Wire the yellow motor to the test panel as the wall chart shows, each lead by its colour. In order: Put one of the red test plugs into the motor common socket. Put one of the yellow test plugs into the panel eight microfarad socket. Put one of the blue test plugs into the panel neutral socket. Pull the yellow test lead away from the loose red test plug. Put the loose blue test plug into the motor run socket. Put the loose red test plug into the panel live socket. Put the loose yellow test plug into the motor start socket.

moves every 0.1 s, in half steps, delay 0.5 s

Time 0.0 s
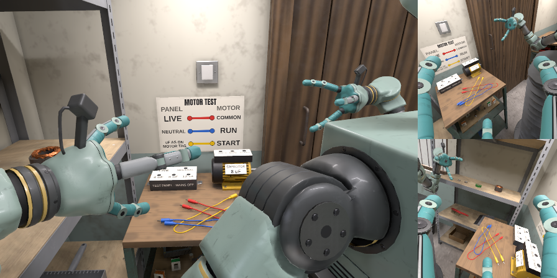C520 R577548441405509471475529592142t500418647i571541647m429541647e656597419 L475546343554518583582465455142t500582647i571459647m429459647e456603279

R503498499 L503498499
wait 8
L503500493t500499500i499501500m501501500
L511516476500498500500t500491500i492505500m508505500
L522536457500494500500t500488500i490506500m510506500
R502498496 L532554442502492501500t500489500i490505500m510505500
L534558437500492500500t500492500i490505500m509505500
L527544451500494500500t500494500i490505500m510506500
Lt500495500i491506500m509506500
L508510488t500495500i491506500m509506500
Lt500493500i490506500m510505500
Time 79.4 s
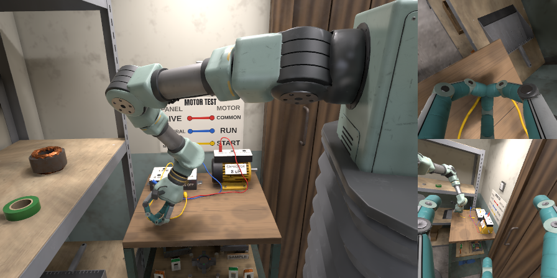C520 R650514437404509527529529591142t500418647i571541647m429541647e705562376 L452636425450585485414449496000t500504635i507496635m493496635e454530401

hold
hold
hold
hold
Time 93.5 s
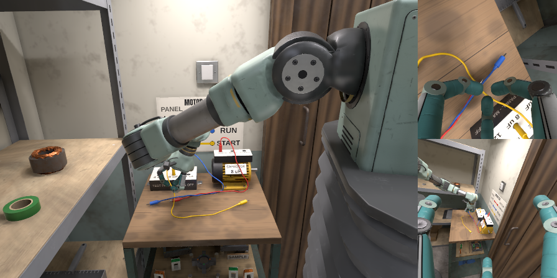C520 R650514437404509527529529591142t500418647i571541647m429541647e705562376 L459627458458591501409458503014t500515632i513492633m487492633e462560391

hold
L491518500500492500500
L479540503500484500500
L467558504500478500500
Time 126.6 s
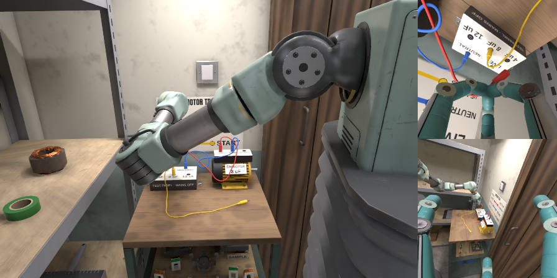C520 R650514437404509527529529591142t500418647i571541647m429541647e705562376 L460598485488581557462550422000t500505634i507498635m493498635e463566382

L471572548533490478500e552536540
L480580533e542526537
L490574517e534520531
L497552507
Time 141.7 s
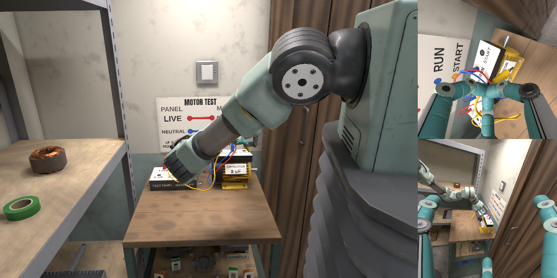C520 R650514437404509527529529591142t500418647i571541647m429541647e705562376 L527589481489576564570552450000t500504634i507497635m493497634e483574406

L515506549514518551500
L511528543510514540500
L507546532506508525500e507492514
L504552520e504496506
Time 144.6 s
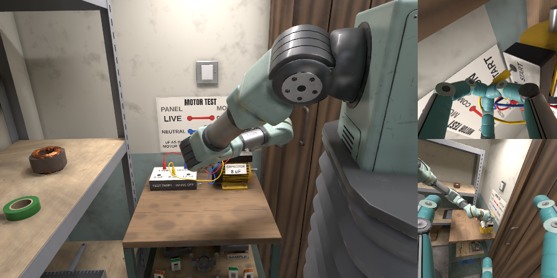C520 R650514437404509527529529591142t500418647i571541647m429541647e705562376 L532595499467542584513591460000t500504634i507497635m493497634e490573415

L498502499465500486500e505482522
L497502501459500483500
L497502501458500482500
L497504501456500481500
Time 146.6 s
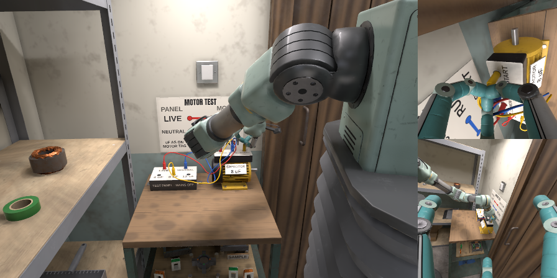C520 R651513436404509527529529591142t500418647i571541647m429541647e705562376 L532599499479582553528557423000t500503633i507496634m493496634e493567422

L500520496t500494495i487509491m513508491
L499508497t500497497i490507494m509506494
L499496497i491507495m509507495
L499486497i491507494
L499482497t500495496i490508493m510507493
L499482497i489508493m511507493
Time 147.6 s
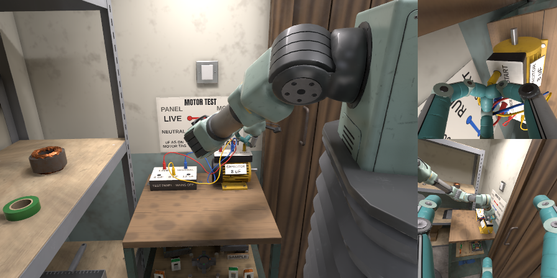C520 R650514437404509527529529591142t500418647i571541647m429541647e705562376 L532598499480584551528555421000t500504633i507495635m493495635e493566423

L499492497t500509499i506497497m495496497
Li506496499m494496499
Li505497500
hold
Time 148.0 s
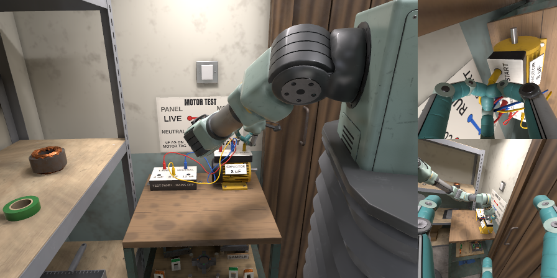C520 R650514437404509527529529591142t500418647i571541647m429541647e705562376 L532597499480584551528554421000t500506634i507496635m493496635e493566423

hold
Lt500504500i503498500m497498500
L500496496t500506500i505497500m495497500
L502492492
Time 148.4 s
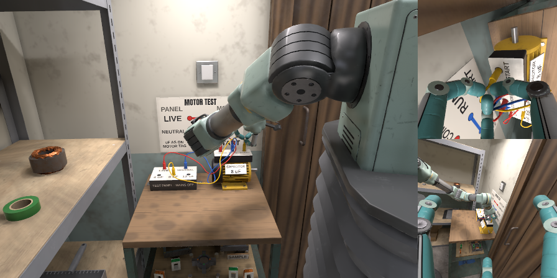C520 R650514437404509527529529591142t500418647i571541647m429541647e705562376 L532596499480584551528555421011t500514633i512493633m488493633e493566423

L505486485
L507478475
L512472461e496494503
L515466450
L515466430498500499500
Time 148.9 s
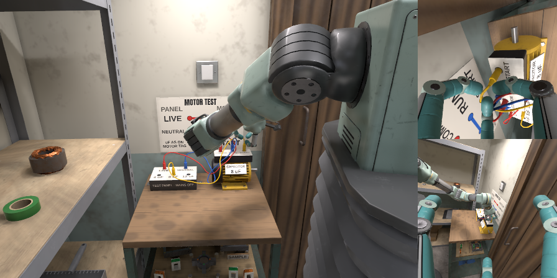C520 R650514437404509527529529591142t500418647i571541647m429541647e705562376 L532596499480584551528555421021t500519633i516491633m484491633e493566423

L514468409496500498500t500503500i503498500m497498500
L510478385491500496500t500505500i504498500m496498500e458470491
L504488369486500493500t500503500i503499500m497499500e441448494
L499496367481500493500t500509500i508495500m492495500e430428498
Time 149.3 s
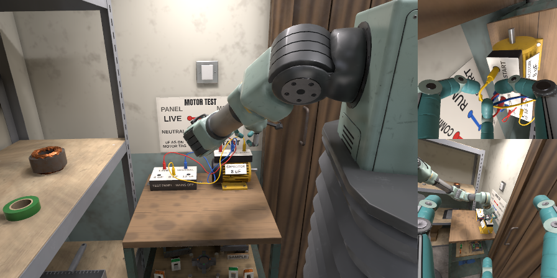C520 R650514437404509527529529591142t500418647i571541647m429541647e705562376 L533594495480584551528555421024t500520633i517490633m482490633e492565423

L493506373477498492500t500503500i503498500m497498500e438432495
L492510390477498492500t500508501i508495503m492495503e452448493
L493510412477498492500t500508507i510494509m490494509e463466489
L494506442483500494500t500509508e479482492
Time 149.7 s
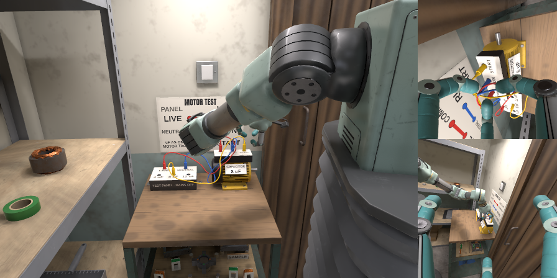C520 R650514437404509527529529591142t500418647i571541647m429541647e705562376 L535590482481585549528553420031t500524633i520488633m480488633e486562422

L497502468
Lt500503502
hold
Lt500501500
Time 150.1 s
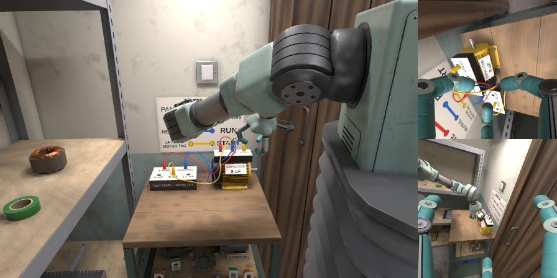C520 R650513437404509527529529591142t500418647i571541647m429541647e705562376 L535590463484590540530543415046t500531634i527484635m473484635e477553421

hold
Lt500501501
hold
hold
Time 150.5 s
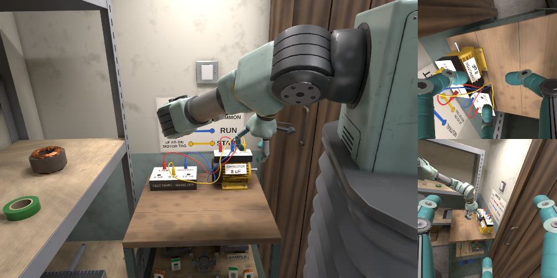C520 R650514437404509527529529591142t500418647i571541647m429541647e705562376 L534592458486593535531537413063t500538642i535480642m465480642e476552420

hold
hold
hold
hold
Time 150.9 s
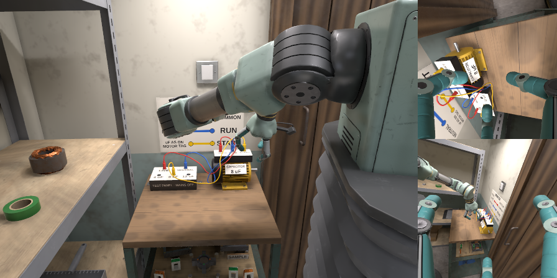C520 R650514437404509527529529591142t500418647i571541647m429541647e705562376 L534592458486593535531537412064t500540642i535480642m465480642e476552420

hold
hold
hold
hold
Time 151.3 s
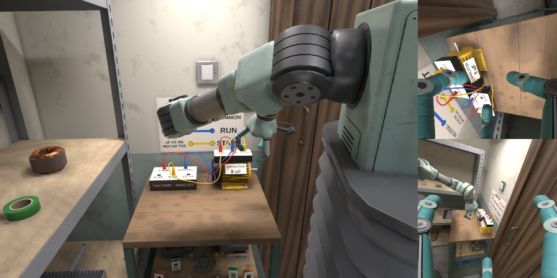C520 R650514437404509527529529591142t500418647i571541647m429541647e705562376 L534591458486593535531537413064t500540642i535480642m465480642e476552420

hold
hold
hold
hold
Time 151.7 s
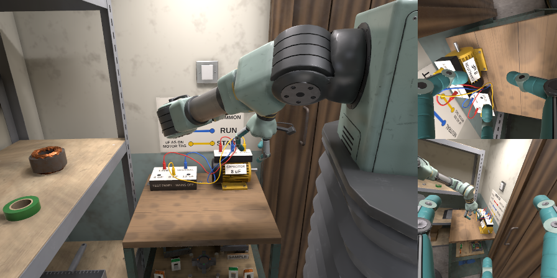C520 R650514437404509527529529591142t500418647i571541647m429541647e705562376 L534591458486593535531537413064t500540642i535480642m465480642e476552420

done
